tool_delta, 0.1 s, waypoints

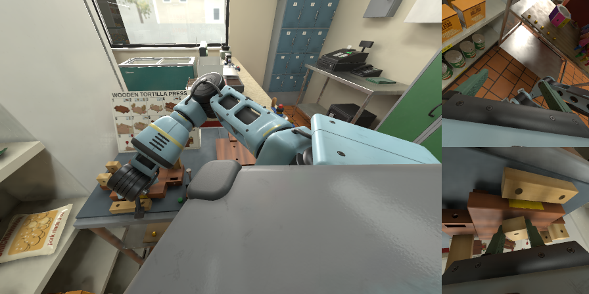R -292 456 331, -35 77 54, -84 0 -54, 41. L -163 631 -242, -20 67 71, 88 -20 43, 110. Base. Head -66 40. Camera 1347, 0 64 77, 100 0 0

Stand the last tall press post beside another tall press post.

R474493469497510505490 L500500500 B500500499 E501500
